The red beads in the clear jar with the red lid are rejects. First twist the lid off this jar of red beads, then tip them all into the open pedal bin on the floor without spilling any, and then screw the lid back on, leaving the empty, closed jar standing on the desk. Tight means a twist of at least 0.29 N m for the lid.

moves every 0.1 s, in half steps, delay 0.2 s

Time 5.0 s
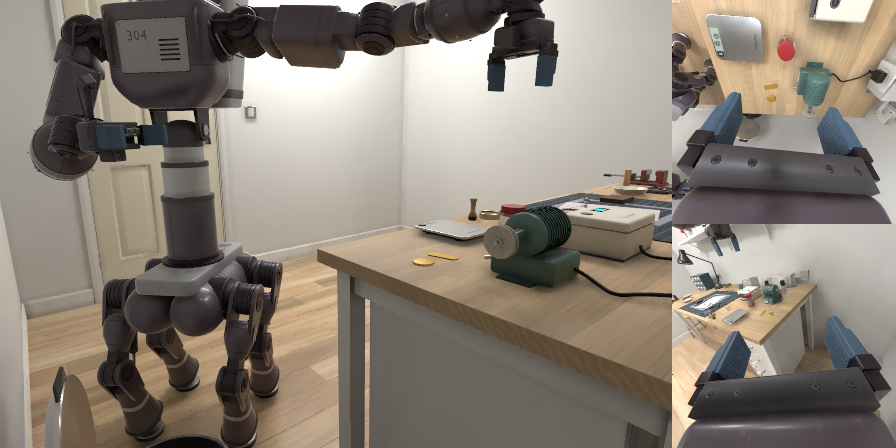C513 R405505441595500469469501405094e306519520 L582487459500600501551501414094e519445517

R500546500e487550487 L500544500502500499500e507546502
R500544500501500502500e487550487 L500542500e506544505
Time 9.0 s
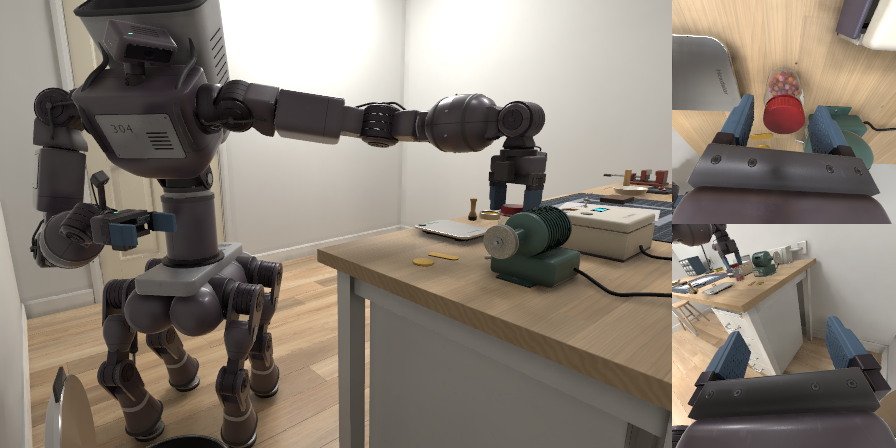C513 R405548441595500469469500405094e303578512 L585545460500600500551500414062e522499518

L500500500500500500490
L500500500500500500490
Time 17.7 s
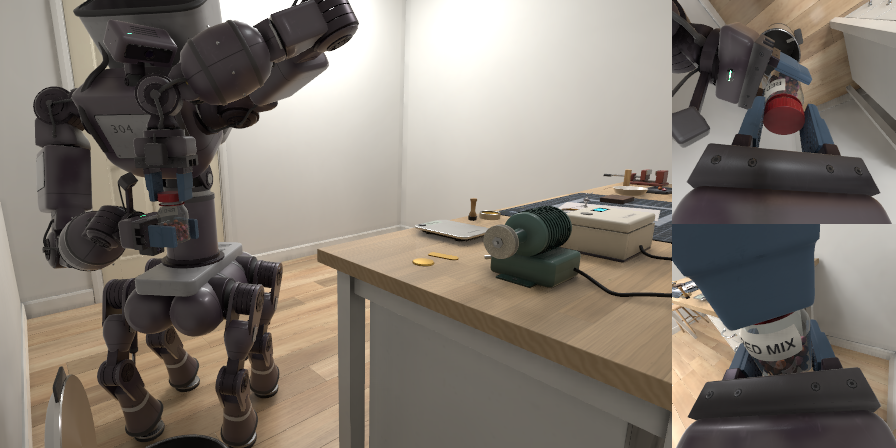C513 R423548434595501469469501405052e317575503 L418533437501600501599499516044e490448463

L499498496498384501500
L499498496498386501500e501500502
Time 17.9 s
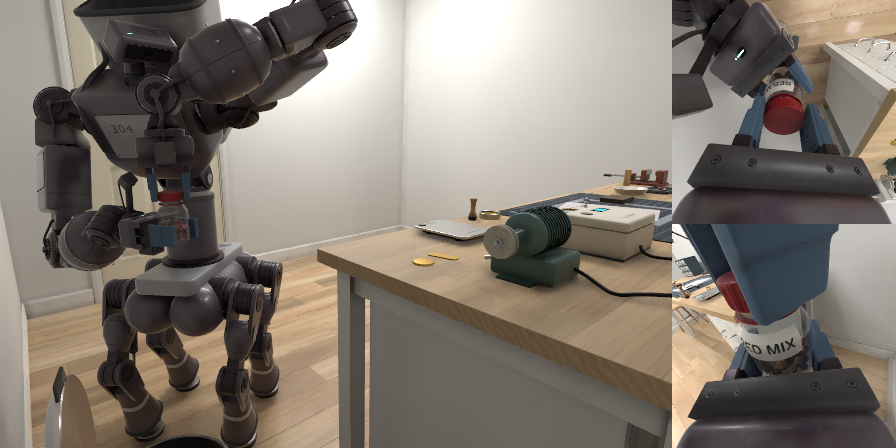C513 R423548434595501469469500405052e317575503 L418533437501600501584499554044e490448463

L499498496497400502500
R500500503499500498500 L500498497497422502500
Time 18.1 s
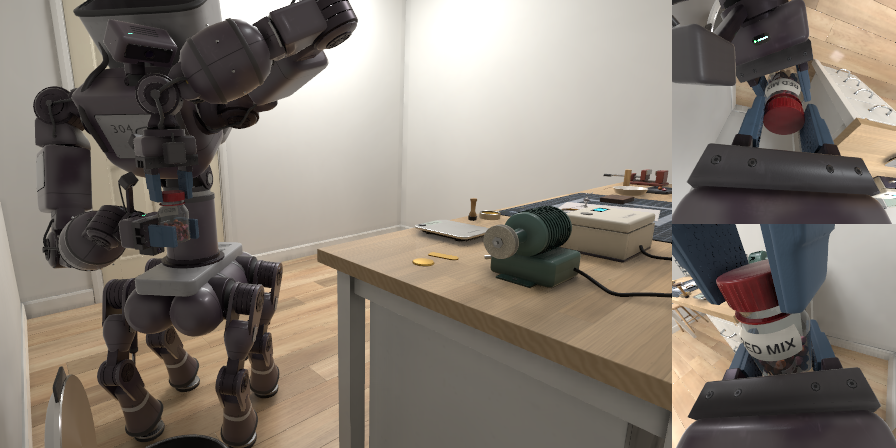C513 R423548434595501469469500405052e317575503 L418533437501600501557498582044e490448463

L500492497498454501500
L500488497
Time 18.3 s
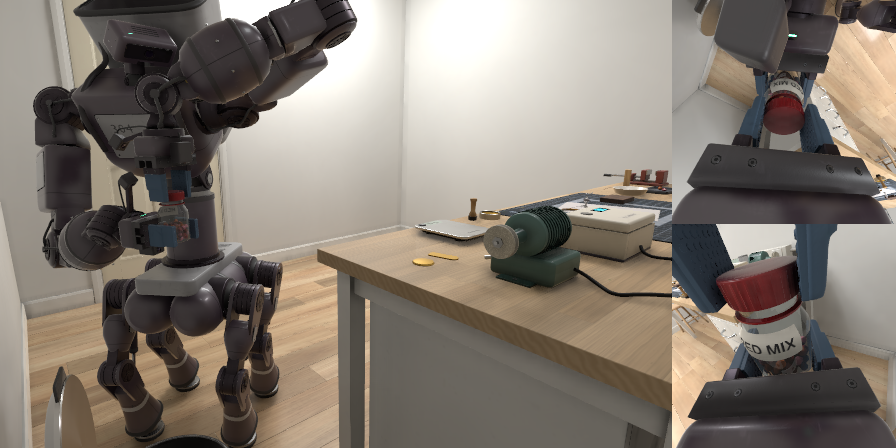C513 R423548434595501469469501405052e317575503 L418533437500600501527499596044e490448464

L502490499
hold
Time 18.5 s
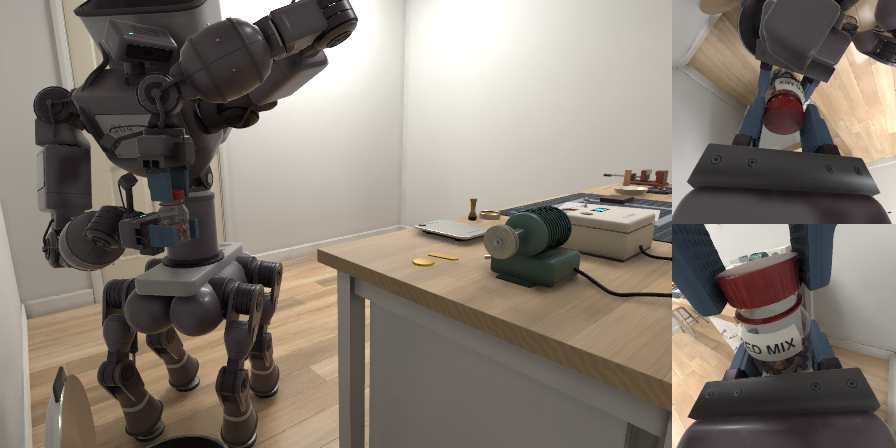C513 R423548434595500469469501405052e317575503 L418532437500600501514499599044e490447464

hold
hold
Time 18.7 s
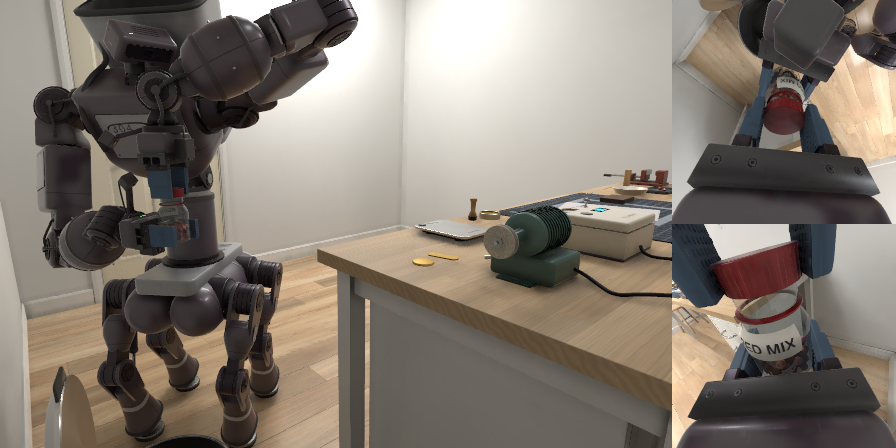C513 R423548434595501469469501405052e317575503 L418531437500600501514499599044e490447464

L499488498
R498502501 L496478498
R500514500 L493474498
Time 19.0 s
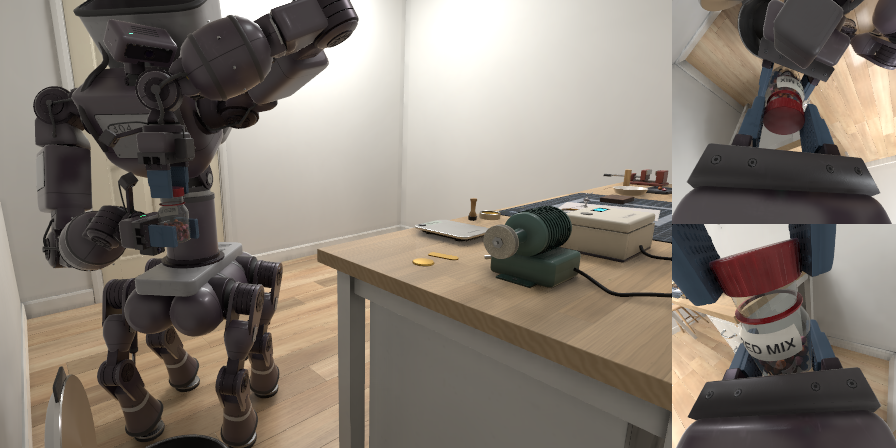C513 R423548434595501469469501405052e317575503 L418531437500600501514499599044e490447464

R500534497501500502500 L490478497
R499564496502500503500 L493486498
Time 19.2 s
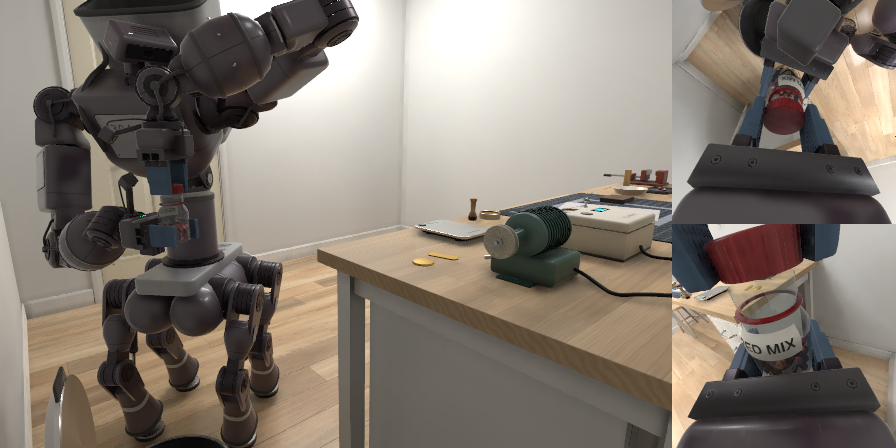C513 R423548435595500469469500405052e317575503 L417529437500600500514500599044e491447465

R498592494502500506500
R497616492501500507500
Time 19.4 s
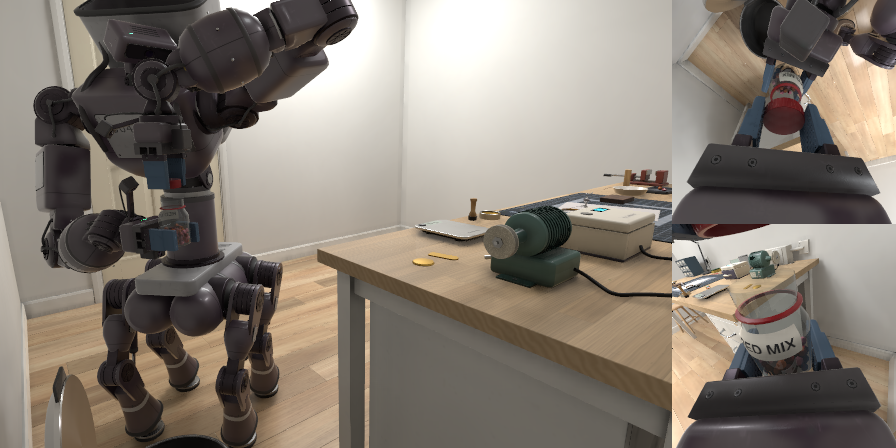C513 R423553434595501470470500405052e315575503 L416526436500600500514500599044e490445465

R497626490502498509500e479498483
R493632488503498510500e498500497
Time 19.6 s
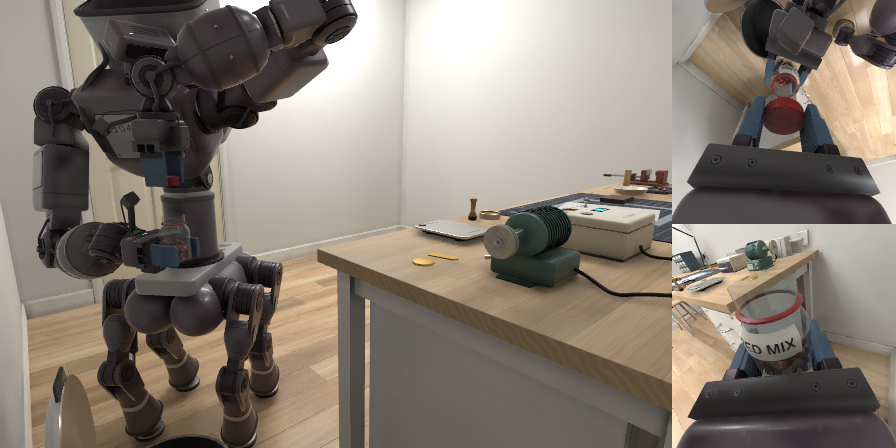C513 R423560434595502469469500405052e313575502 L416526436500600500514500599044e490445465

R490632487506498511500e517504509
R486628488513498513500e524502512
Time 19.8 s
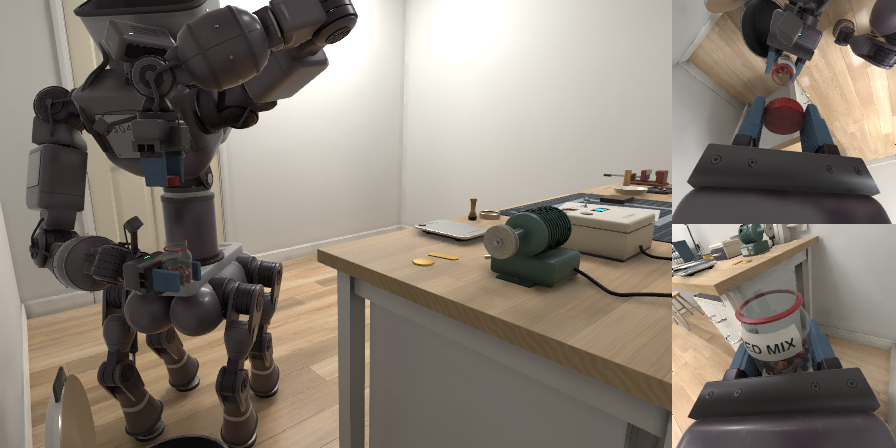C513 R422576432595506470470500405052e311575501 L416526436500600500514500599044e490446465

R484624492521500511500e523500507
R482610499537506509500e514498502
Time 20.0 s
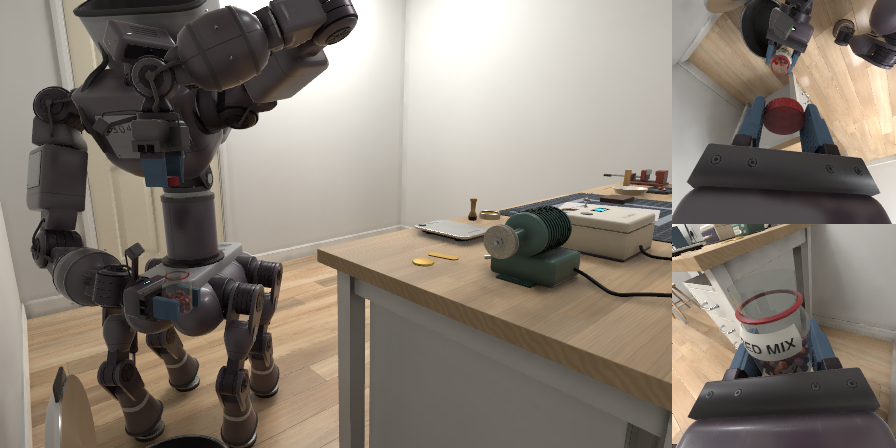C513 R421586431595509471471501404052e312575501 L416526436500600500514500599044e490446465

R483596508554512504500e506500501
R491574515567520499500
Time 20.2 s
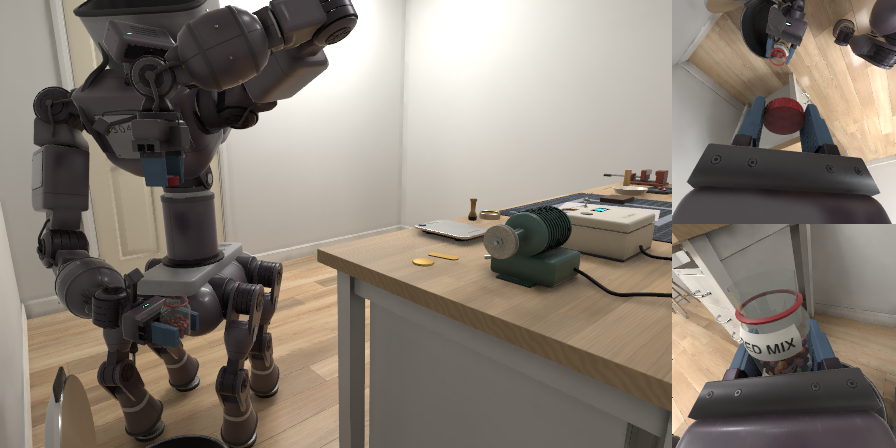C513 R419602430595516472470509405052e315575503 L416526436500600500514500599044e490446465

R498562520575526492500
R506550521576530487500
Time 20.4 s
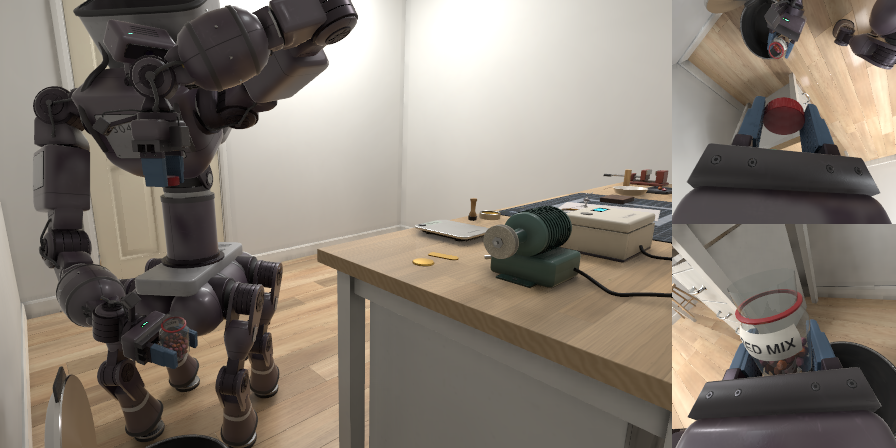C513 R418611431593523471466528410052e316575503 L416526436500600500514500599044e490446465

R510542520573532484500
R515532516569532482500e506498495
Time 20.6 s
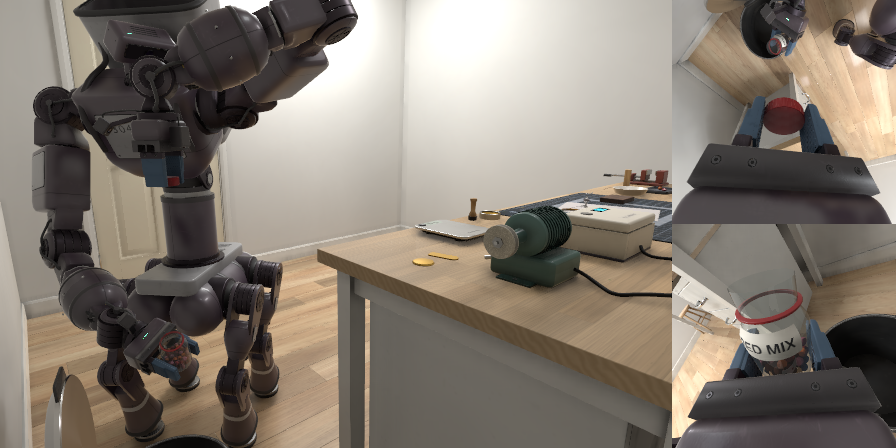C513 R418617434591528469459552425052e316575503 L416526436500600500514500599044e490446465

R515522513567528481500e504496489
R515512509561524481500e505496491
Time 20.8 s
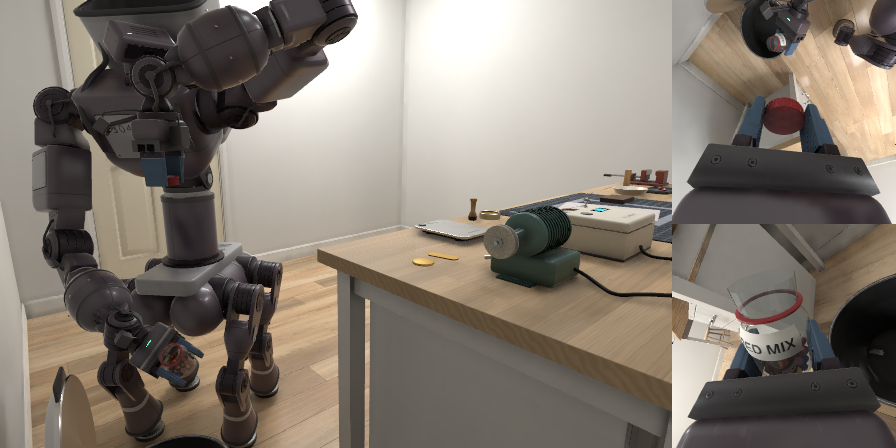C513 R419621436589531466455571446052e317575503 L416526436500600500514500599044e490446465

R515504509557522479500e505496491
R514500505554522478500e502494483
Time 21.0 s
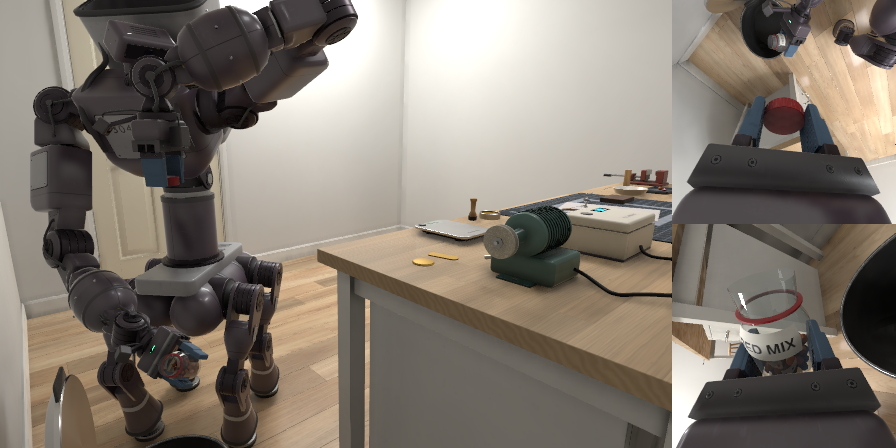C513 R420623437588533465456584468052e318575503 L416526436500600500514500599044e490446465

R513500500554520478500e501494482
R510500497554520478500e505494484
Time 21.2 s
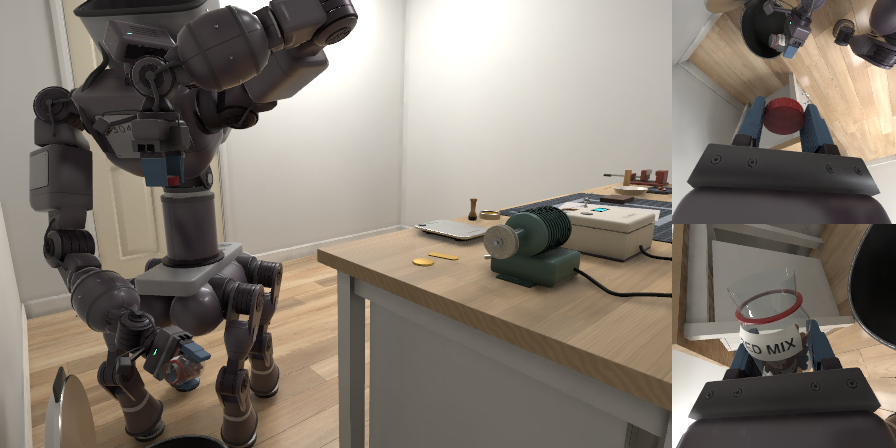C513 R422624437587533464461591489052e318574501 L416526436500600500514500599044e490446465

R511500494554520478500e506494485
R508498491553520477500e507492482
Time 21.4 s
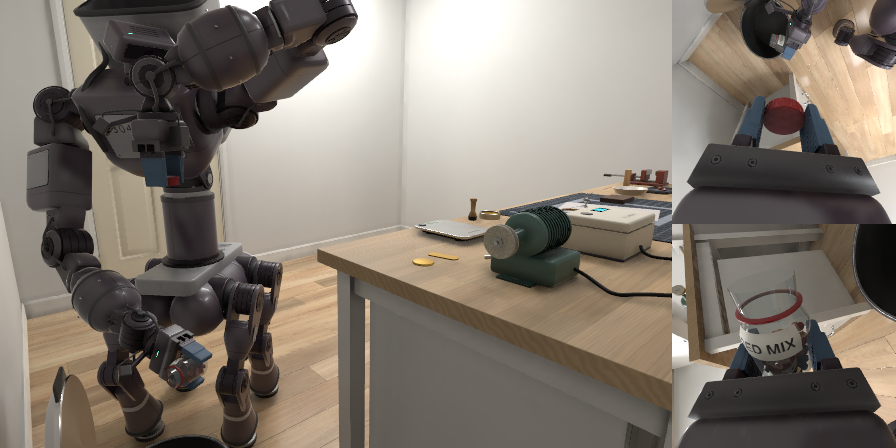C513 R423624437587533464468594509052e318574500 L416526436500600500514500599044e490446465

R507500489554520478500e504490476
R504500482554520478500e505488474
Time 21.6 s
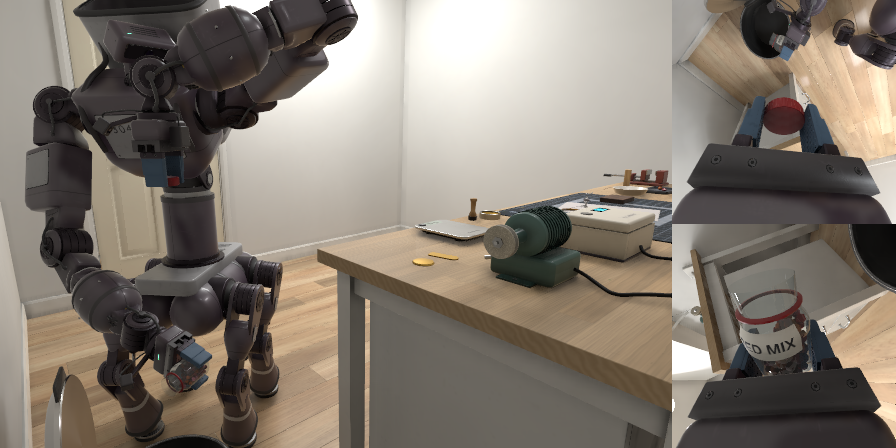C513 R424623437587533464477593529052e319573498 L416526436500600500514500599044e490446465

R504500479554520478500e506488475
R501500479554520478500e507488477
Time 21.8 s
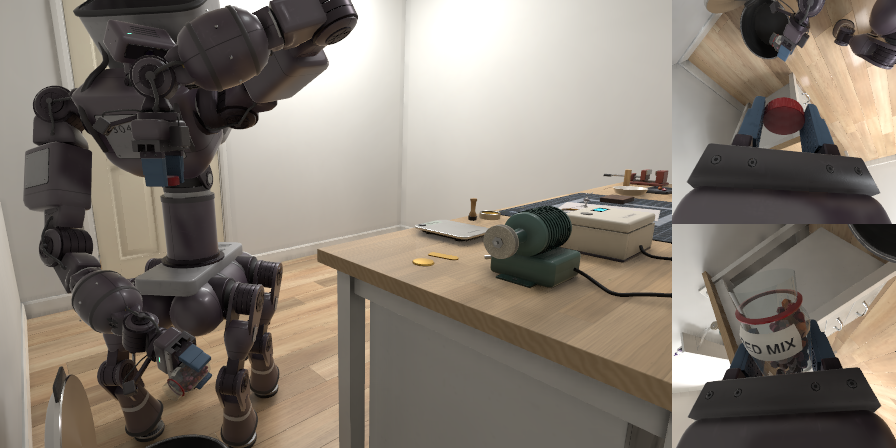C513 R425624435587533464487587548052e320572495 L416526436500600500514500599044e490446465

R500500477554520478500e506488475
R496500472554520478500e505486474 L500500500
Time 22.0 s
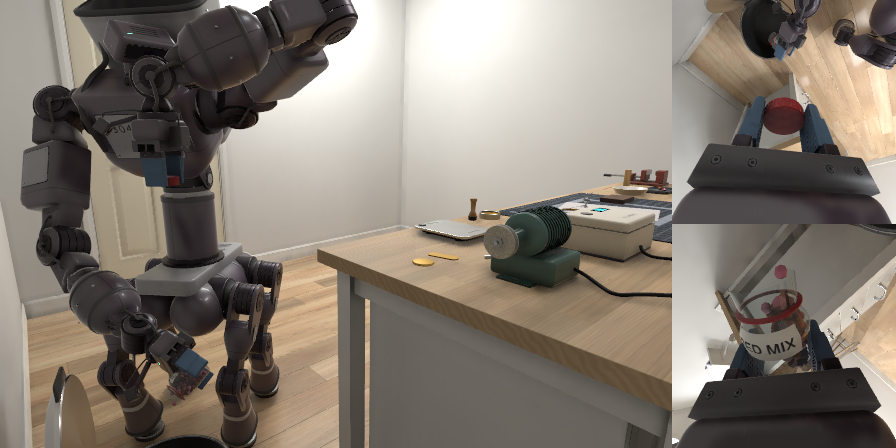C513 R425624433587533464498576565052e321571493 L416526436500600500514500599044e490446465

R496502472552520480500e505486471
R494500472548518480500e504486472
